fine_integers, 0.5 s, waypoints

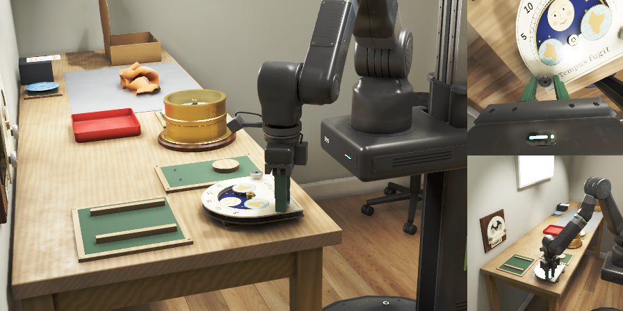R 431 343 44, 0 0 -100, -46 -89 0, 33. Base. Camera 803 1441 564, -23 -91 -35, -96 26 -4
43053,34306,4444,30530,-7348,64,3338,0,0,0

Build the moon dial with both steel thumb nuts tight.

43089,34341,4387,29829,9857,48,3337,-17,-4,-1
